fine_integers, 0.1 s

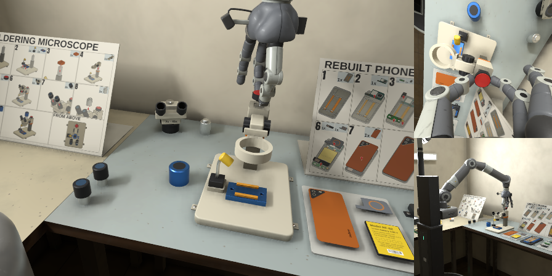R 635 -259 217, 1 0 -100, 97 24 1, 31, tips 0 -29 176, 30 94 176, 0 25 178, -30 94 176. Base. Camera 33 -235 407, 87 13 -47, 18 -98 5
63454,-25853,21664,19322,24714,146,3130,0,-2949,17558,3034,9403,17585,0,2510,17779,-3034,9418,17593,0,0,0

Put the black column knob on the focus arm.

63457,-25843,21138,19329,24707,153,1689,0,-1871,17265,3034,9412,17577,0,831,17206,-3034,9429,17584,-13,0,0
